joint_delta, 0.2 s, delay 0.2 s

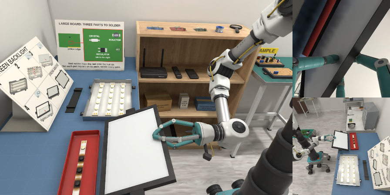R joints 16 33 -79 100 -71 -79 109, 522 -90 117, 99 -12 -1, 1 0 100, 0, tips 0 -10 197, 4 0 198, -4 0 198. Torso joints 436. Base. Camera 692 382 618, -22 -80 -56, -97 23 5

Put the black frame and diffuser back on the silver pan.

R507627519550520534567518t500514495i478489489m522489489 B500500500
